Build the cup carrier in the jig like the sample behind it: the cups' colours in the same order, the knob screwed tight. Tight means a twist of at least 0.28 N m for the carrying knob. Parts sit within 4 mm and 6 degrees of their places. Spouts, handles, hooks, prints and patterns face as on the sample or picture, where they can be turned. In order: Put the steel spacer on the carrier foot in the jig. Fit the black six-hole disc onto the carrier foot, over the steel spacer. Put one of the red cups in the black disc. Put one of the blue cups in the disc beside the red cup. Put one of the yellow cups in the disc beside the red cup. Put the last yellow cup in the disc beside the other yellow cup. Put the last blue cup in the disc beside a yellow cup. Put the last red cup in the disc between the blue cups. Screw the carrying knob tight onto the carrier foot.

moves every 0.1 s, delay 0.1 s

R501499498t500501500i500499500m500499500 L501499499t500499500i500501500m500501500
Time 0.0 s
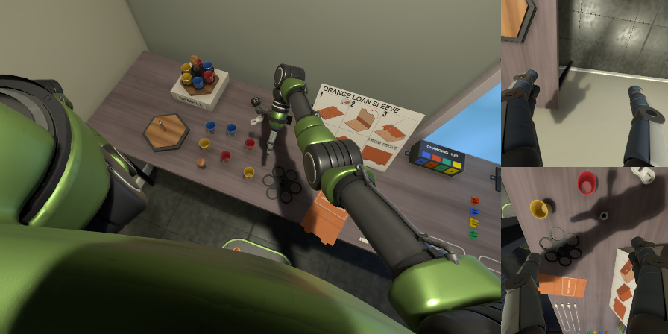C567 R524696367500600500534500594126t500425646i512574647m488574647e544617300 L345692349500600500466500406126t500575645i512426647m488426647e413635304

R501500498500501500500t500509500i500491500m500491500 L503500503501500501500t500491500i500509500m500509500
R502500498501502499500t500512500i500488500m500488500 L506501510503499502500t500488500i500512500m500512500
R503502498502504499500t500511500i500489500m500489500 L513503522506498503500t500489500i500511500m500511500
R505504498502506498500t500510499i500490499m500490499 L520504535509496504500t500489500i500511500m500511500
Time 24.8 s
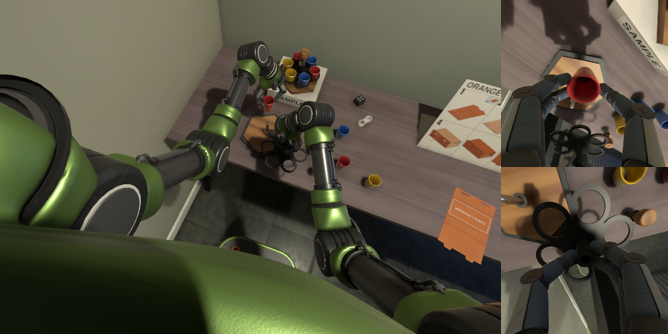C567 R532688350505600497586494449016t500482645i512516646m488514646e555648258 L519688402498600499597502524037t500527645i512473646m488473647e475636316

B497516500
B499509500
hold
hold
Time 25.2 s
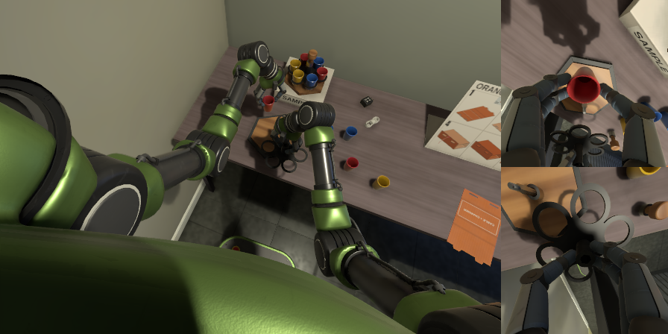C567 R532688350505600497586494449016t500482645i512516646m488514646e554648258 L519688401498600499597502524037t500527645i512473646m488473647e473635316

hold
hold
hold
R497496506 L497497502
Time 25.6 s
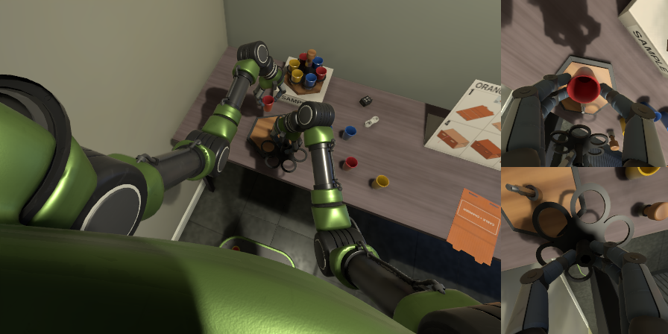C567 R531688350505600497586494449016t500482645i512516646m488514646e552648258 L517688402498600499597503524037t500527645i512473646m488473647e471636316

R496493514500501500500 L497496505
R494488527500502500500 L495494510
R491484538500503500500 L493493513
R488481549500503500500 L490492518
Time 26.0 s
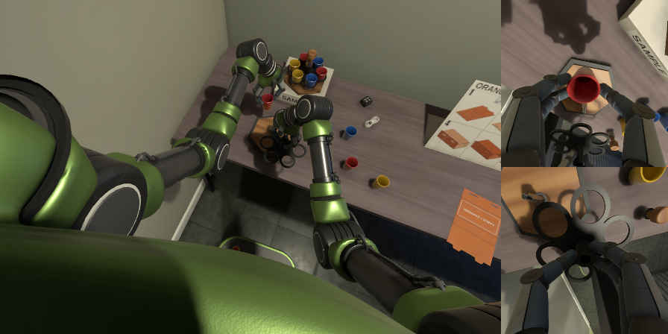C567 R530686356505600497585494448016t500482645i512516646m488514646e552647262 L517688404498600499597502524037t500527645i512473646m488473647e472635318

R485482555500504500500 L489491522
R485489557501504500500 L488496522
R486497552501504500500 L489500520
R490508538 L493505512
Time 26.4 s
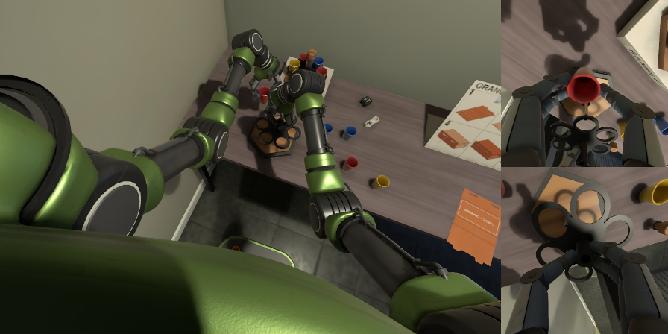C567 R525682373505600496583494444016t500482645i512516646m488514646e549638278 L513686410498600499597502524037t500527645i512473646m488473647e471631323

R494514523 L496507506
R498513509 L499505501
hold
Lt500491499i500509498
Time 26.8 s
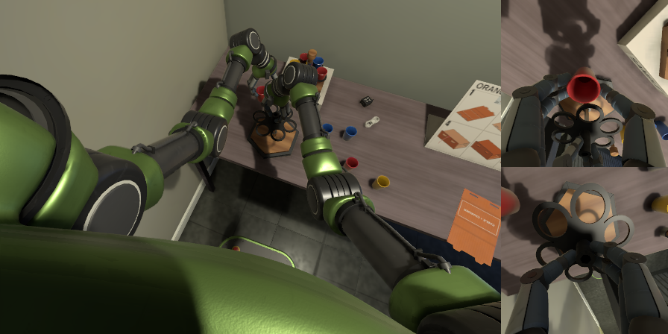C567 R523686381505600496582494443016t500482645i512516646m488514646e547631286 L512688413498600499597502524037t500527645i512473646m488473647e471628326

hold
R500500499
hold
hold
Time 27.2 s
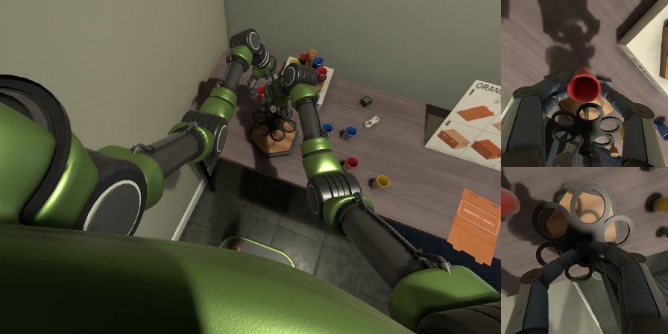C567 R523686381505600497582494443016t500482645i512516646m488514646e547631287 L512688413498600499597502524037t500528646i512474646m488474647e471628326

hold
L500499498
R501498498
L501499498
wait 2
R503500498499501499500
R504502497499502499500
R504506497
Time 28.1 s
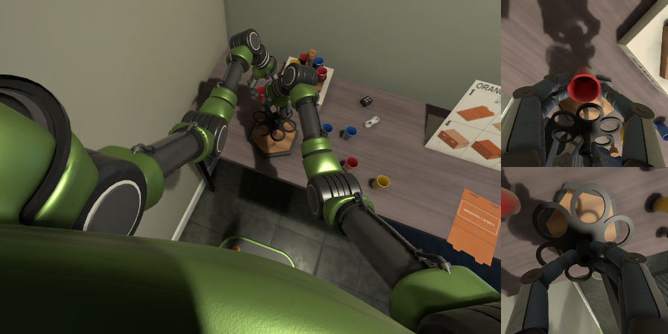C567 R523686381505600497582494443016t500482645i512516646m488514646e547631287 L512688413498600499597502524037t500528646i512474646m488474647e471628326

R503511498
R502517498
R501521498
R500525498
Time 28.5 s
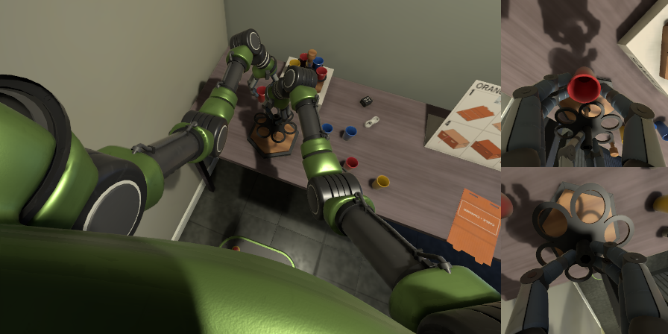C567 R524690381506600496581493442016t500482645i512516646m488514646e547631287 L512688413498600499597502524037t500528646i512474646m488474647e471628326

R500526498
R500525499
R500523499
R501518499i500490496
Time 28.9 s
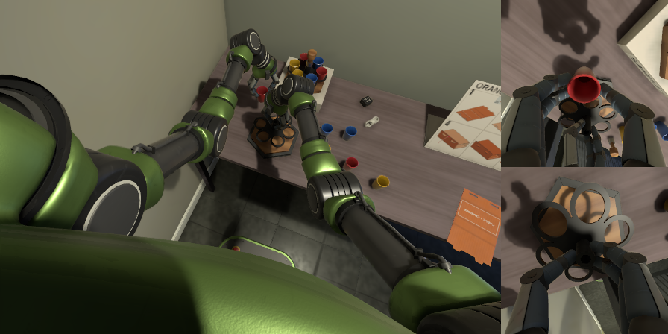C567 R524698381506600496581493441016t500482645i512516646m488514646e547631287 L512688413498600499597502524037t500528646i512474646m488474647e471628326

R501512498
R501506498
hold
hold
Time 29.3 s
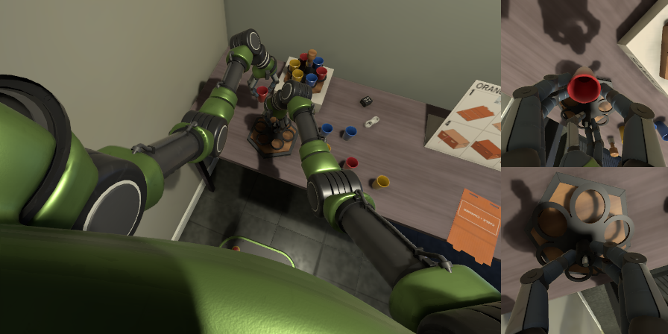C567 R524703381506600496581493441016t500482645i512516646m488514646e547630288 L512688413498600499597502524037t500528646i512474646m488474647e471628326

hold
Rt500506498i500493497m500496498
R500498499t500502499i500498499m500499499
R500497499t500499500i500501500m500501500
R500494499t500498500i500502500m500502500
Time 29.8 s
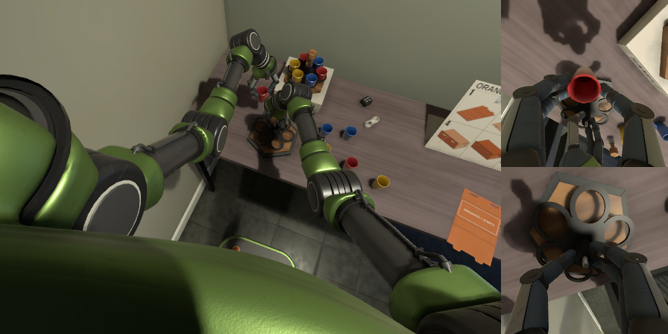C567 R524703381506600496581493441017t500481645i512516646m488514646e547630288 L512688413498600499597502524037t500528646i512474646m488474647e471628326

R500487498t500497500i500503500m500503500 Lt500490497i500508498m500508498
R503478498500501500500t500496500i500504500m500505500 L501499497
R515470498500505500500t500488500i500513500m500515500 L503499492500502500500
R530465498500511500500t500480501i500520501m500522501 L507500486500504500500
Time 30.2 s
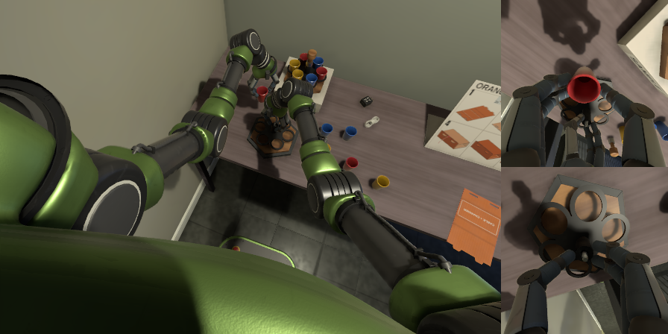C567 R524699381506600496580493441025t500477645i512520646m488518646e547631287 L512688413498600499597502524036t500527646i512474646m488474647e471628326

R549469498500517501500t500482500i500520500m500521500 L514502476501507500500
R563477497501522501500t500489500m500514500 L520505467501510500500
R572486497501524501500t500495500 L523509460500513500500
R575493496501525500500 L523512460500513500500
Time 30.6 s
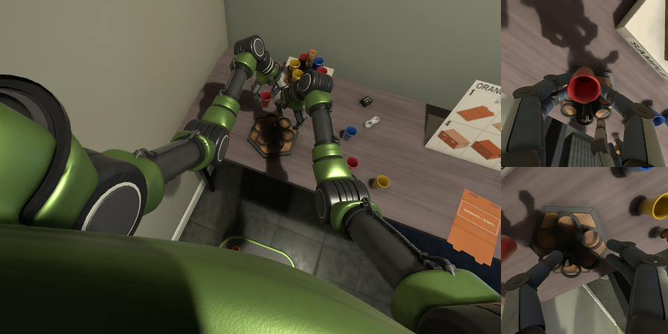C567 R540690381504600496568494427065t500458645i512541647m488540646e552634284 L516690406498600500599502516036t500527646i512474646m488474647e472632322

R577497497501526500500 L519515468500511500500
R576501497501526500500 L512517478
R576503498501526500500 L506513488500504500500
R576505498501526500500
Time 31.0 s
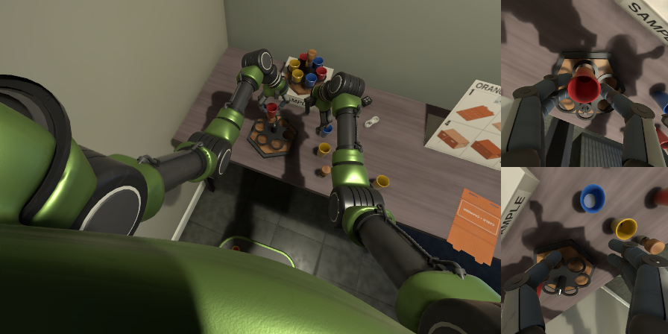C567 R563689381502600496545495411068t500457645i512542646m488541646e560636281 L522695397498600500600502505036t500527646i512474646m488474647e473636315

R576508498501526500500
R575511498501526500500
R571516497502525500500
R564522497502522499500
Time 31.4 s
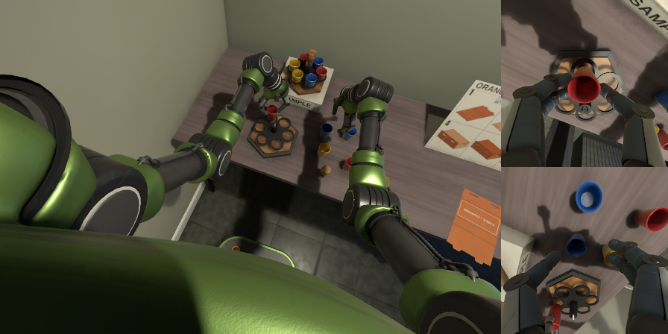C567 R588693380500600496518496402068t500457645i512542646m488541646e568636280 L522696396498600500600502504036t500527646i512474646m488474647e473636314

R547527497501517499500
R529527498501511499500
R514520498
hold
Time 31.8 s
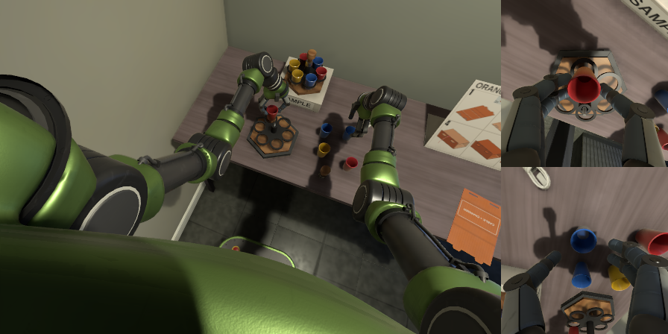C567 R602701380500600497500497400068t500457645i512542646m488541646e574634282 L522696396498600500600502504036t500527646i512474646m488474647e472636314

hold
hold
hold
hold
hold
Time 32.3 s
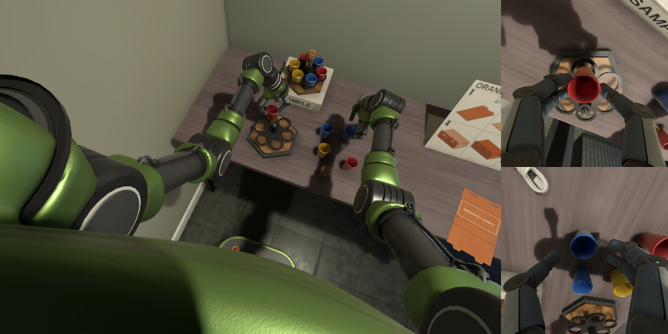C567 R603703380500600498499498400068t500457645i512542646m488541646e575633282 L522696396498600500600502504036t500527646i512474646m488474647e472636314

hold
R498499500 L499499500
hold
hold
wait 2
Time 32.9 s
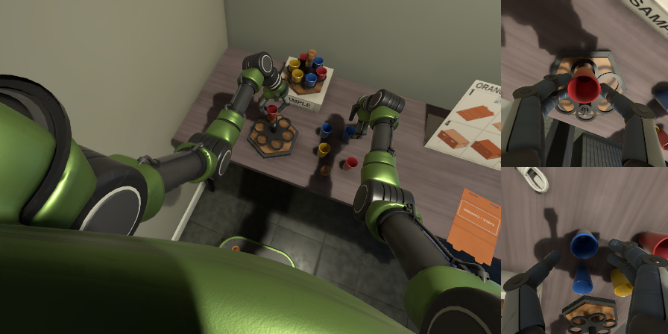C567 R603703380500600498499498400068t500457645i512542646m488541646e575633282 L522696396498600500600502504036t500527646i512474646m488474647e473636315

L500501499499500500500
L500504499498500500500
L499509499
L499513499
L499516499
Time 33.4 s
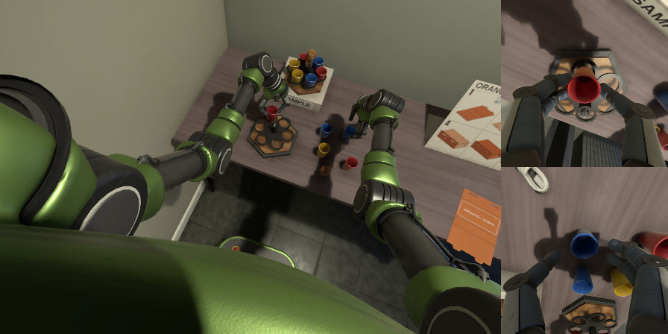C567 R603703380500600498499498400068t500457645i512542646m488541646e574633282 L522697396498600499600503504036t500527646i512474646m488474647e473636316

L500518499
L500516499
L500512499
L500507499
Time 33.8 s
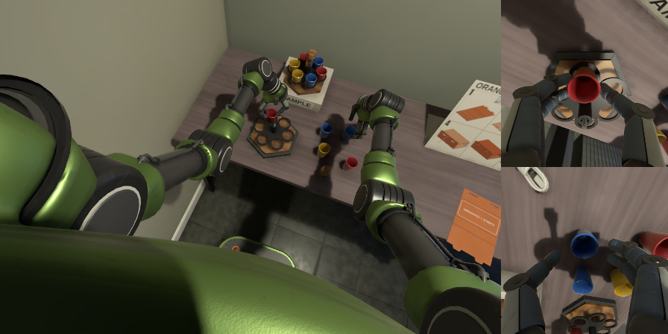C567 R603703380500600498499498400068t500457645i512542646m488541646e575633282 L522703396498600498600503504036t500527646i512474646m488474647e473635316

hold
L499501499
hold
hold
